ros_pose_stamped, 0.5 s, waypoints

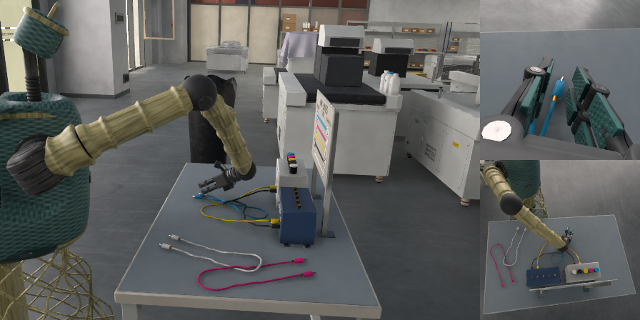R 667 181 53, -54 66 -52, 77 64 0, 27. Base. Camera 264 -1497 726, 30 91 -30, 95 -30 3
pose: {position: {x: 0.6672, y: 0.1814, z: 0.0535}, orientation: {x: -0.374, y: -0.788, z: -0.207, w: 0.443}}
gripper: {position: 0.0268}
base: {forward: 0.0000, left: 0.0000, turn_left: 0.000}

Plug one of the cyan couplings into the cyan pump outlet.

pose: {position: {x: 0.6636, y: 0.1894, z: 0.0449}, orientation: {x: -0.450, y: -0.784, z: -0.209, w: 0.371}}
gripper: {position: 0.0225}
